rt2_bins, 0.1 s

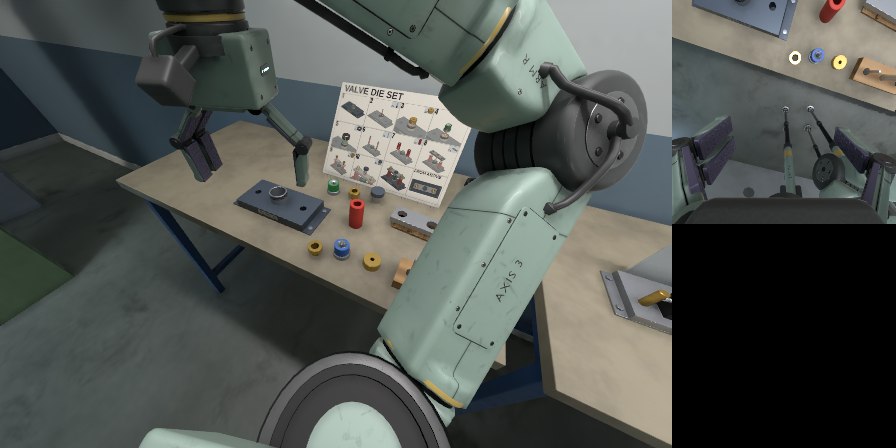R 464 162 300, 0 0 -100, -1 -100 0, 117. Base. Head 10 46. Camera 235 14 469, 69 12 -72, 17 -99 0

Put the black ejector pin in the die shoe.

0 132 114 120 128 128 124 87 128 128 128 128 128
